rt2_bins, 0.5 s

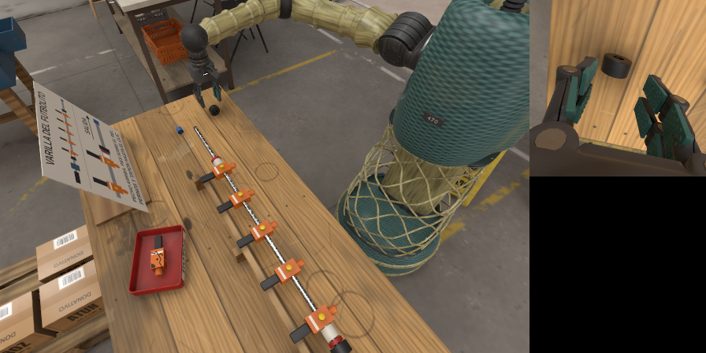R 574 -679 75, 0 -1 -100, 98 -18 0, 56. Base. Camera 983 158 734, -38 -48 -79, -75 66 -4

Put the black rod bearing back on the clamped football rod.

0 123 127 99 128 128 126 127 128 128 128
